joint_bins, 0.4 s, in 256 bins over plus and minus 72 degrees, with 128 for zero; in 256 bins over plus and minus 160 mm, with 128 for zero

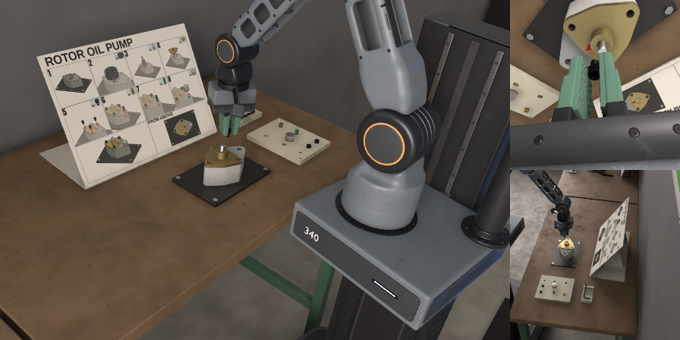R joints 82 22 121 0 37 -149, 113 -381 150, 0 0 -100, 92 -39 0, 12. Torso joints 591. Base. Camera 832 405 737, -61 -58 -55, -74 66 11

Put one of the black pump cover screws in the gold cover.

119 141 124 128 119 101 0 128 128 128 128
